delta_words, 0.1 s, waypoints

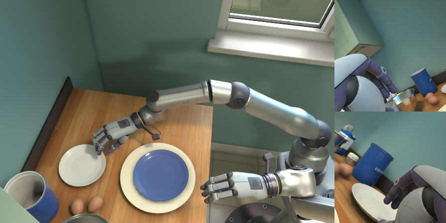R -198 934 520, -54 78 -30, -70 -62 -36, 29, tips 17 28 136, 24 74 138, 5 74 138, -14 74 134. L 149 785 312, -75 66 -3, 65 75 16, 25, tips 17 -31 137, 24 -72 138, 6 -72 138, -14 -73 133. Camera 982, 3 80 60, 100 -3 0

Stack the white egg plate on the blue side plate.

R left 2 down 8 tipaway 0 close 1t500500500i501500499m500500500r500500500 L down 1 away 1t500500500i500501500m500500500r500500500
